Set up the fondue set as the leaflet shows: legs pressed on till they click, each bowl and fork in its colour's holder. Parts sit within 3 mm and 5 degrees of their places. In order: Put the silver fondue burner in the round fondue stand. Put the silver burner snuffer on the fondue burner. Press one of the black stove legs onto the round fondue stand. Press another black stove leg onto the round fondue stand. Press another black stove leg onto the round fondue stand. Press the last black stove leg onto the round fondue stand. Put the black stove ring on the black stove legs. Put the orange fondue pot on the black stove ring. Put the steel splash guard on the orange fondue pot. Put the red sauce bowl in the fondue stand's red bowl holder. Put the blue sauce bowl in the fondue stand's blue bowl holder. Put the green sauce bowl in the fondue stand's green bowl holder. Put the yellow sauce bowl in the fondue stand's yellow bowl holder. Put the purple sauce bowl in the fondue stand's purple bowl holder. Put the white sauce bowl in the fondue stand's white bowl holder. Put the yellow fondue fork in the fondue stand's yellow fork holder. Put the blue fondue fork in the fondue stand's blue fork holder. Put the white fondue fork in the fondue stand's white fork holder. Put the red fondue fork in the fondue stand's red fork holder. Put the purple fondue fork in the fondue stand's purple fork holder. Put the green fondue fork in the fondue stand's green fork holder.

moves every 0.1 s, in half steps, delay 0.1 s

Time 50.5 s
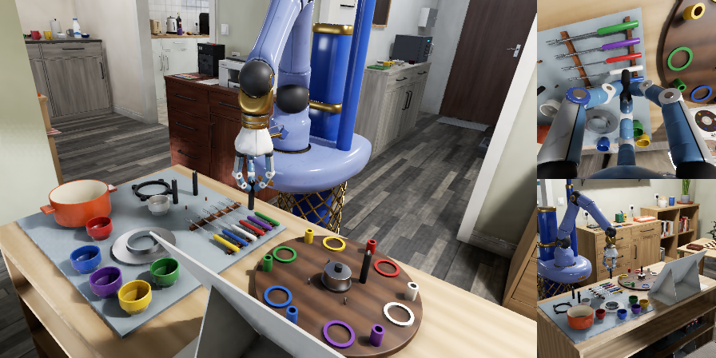C526 R497594433500600501516501401010t500486646i510506645m489506645e518483496

R572500412
R574502412
R574502412
R572502412
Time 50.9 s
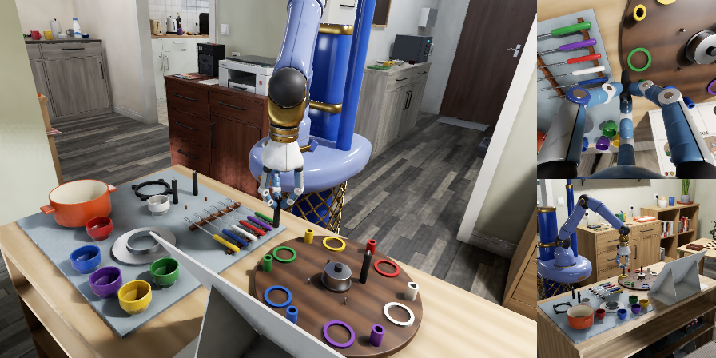C526 R514594412500600501516501401010t500486646i510506646m489506645e525492482

R572502412
R572502412
R572502412i489493493m511493494
R572502412498500498500
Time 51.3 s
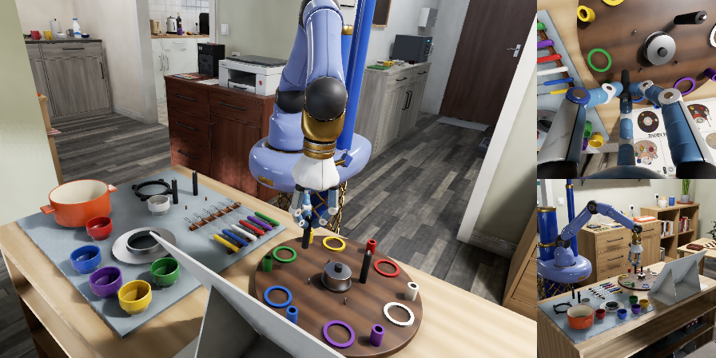C526 R528594396500600501516501401010t500486646i510506646m489506645e530499472

R569510415
R567524415
R552540435
R529552462
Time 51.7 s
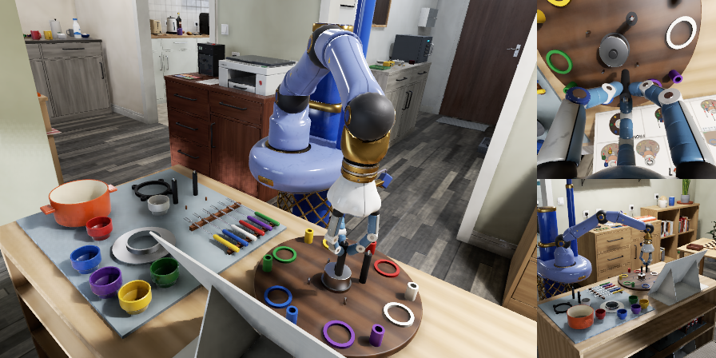C526 R544598378500600501516501401010t500486646i510506646m489506645e536521457

R509542486
R501522496
hold
hold
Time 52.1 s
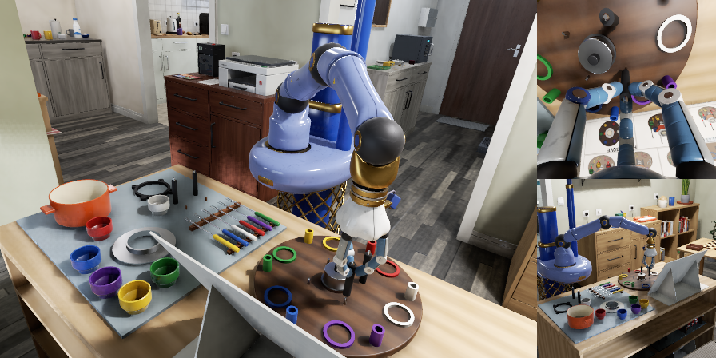C526 R545604376500600500516500401010t500486646i510506646m489506645e537525455

hold
hold
R498508500498500500500
R498516500496500499500
R500518500
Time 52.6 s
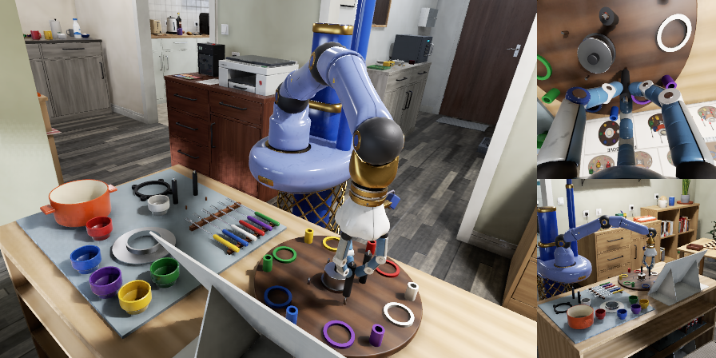C526 R545604376500600499516499401010t500486646i510506646m489506645e537525455

R500516500
R500516502
R500516500
R500516500
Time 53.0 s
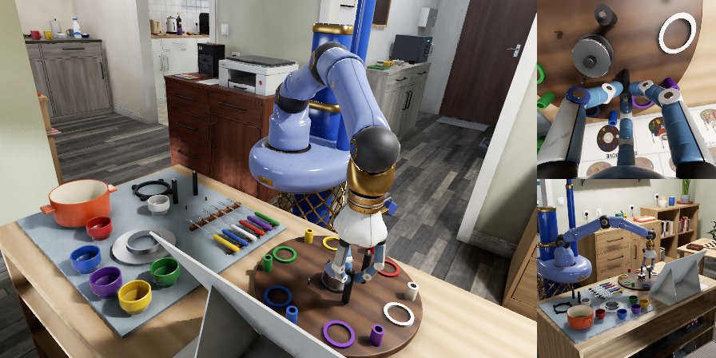C526 R545608376501600498516498401010t500486646i510506646m489506645e537525455

R498514500
R498508502
hold
Ri489492493m511493493
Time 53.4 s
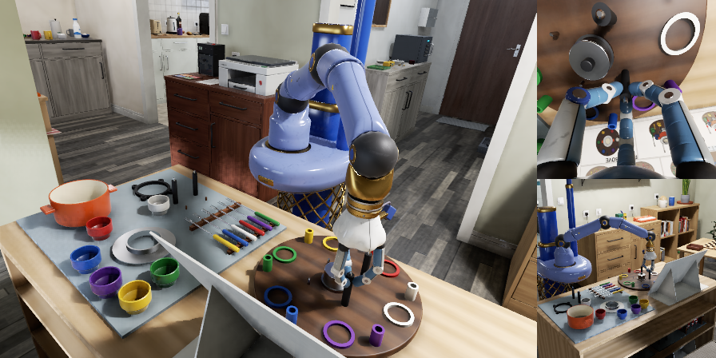C526 R545610376501600498516498401010t500486645i510506645m489506645e537526455

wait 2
R498498500t500511495i488491492m512492493
R498492500
R498492500
R498492500
hold
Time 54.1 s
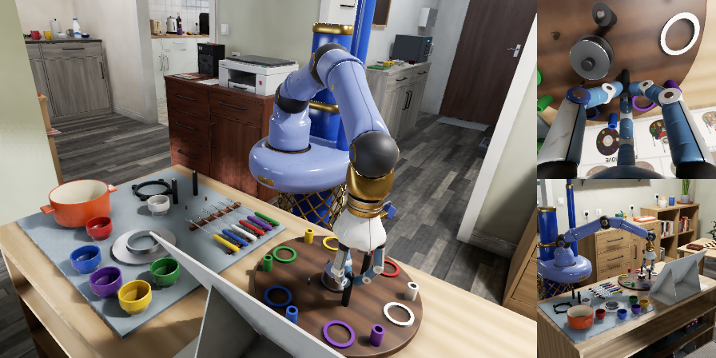C526 R545610376501600498516498401010t500486646i511505646m489506645e537525455

Rt500510495i489492493m511493494
Rt500508496i491494495m508495495
R498496500t500503499i497498499m503498499
R498498500t500499500i500500499m499500500
Rt500499500i501501500m499501500
Rt500498499i501501499m498501499
Rt500498499i501501499m498501499
Rt500495500i505503499m494503500
Ri507504500m494504501
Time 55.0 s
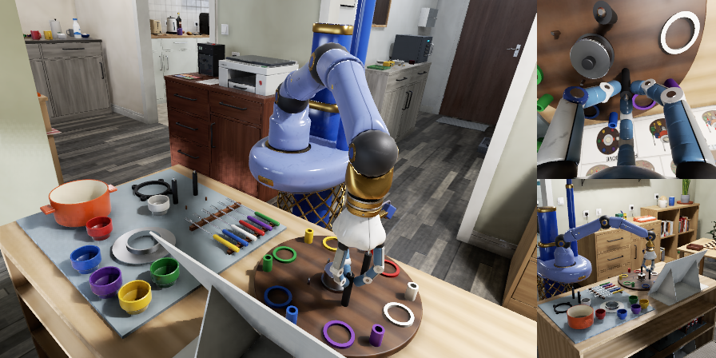C526 R545609376501600498516498401015t500483646i513507646m487507645e537525455

Ri505503501
Ri503502501m497502501
R500500502
Rt500499500
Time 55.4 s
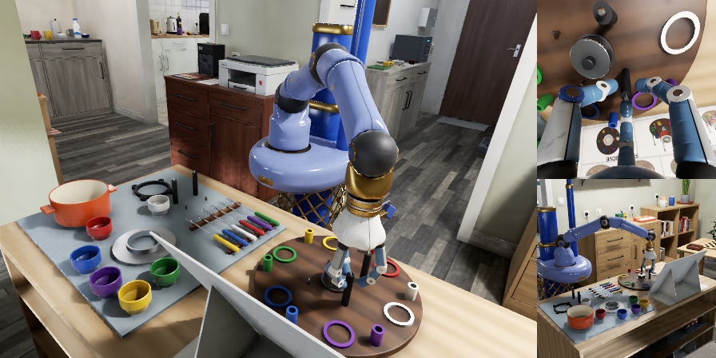C526 R545610376501600498516498401027t500479646i519511646m482510646e537525455

hold
hold
R500476500
R503452504t500498500i502501500m498501500
R519440523500496502500
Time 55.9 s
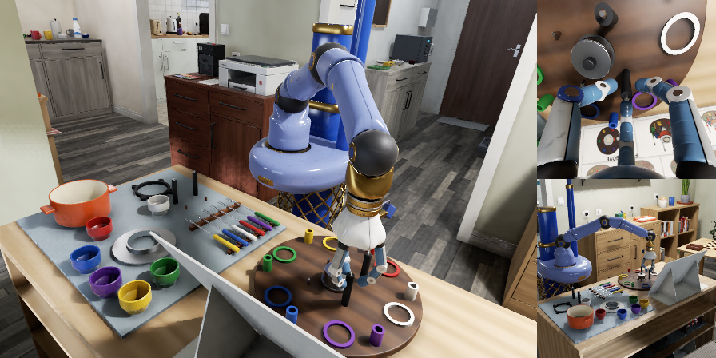C526 R545608376501600498516498401028t500478646i519511646m481511646e537524455

R537444544502492502500e526446538
R553464563502490502500
R557486572504492501500
R545506560504494501500
